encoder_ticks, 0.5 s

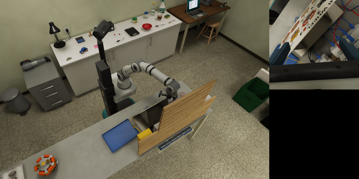R joints 82 34 52 8 108 53, 163 -557 370, 10 26 -96, 73 -67 -11, 110. Torso joints 420. Base. Camera -477 -1093 1481, 33 53 -78, 85 -53 -1
2986,2431,2644,2136,3276,2646,110,420,0,0,2048

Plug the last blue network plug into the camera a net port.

2931,2392,2597,2063,3224,2262,110,420,0,0,2048
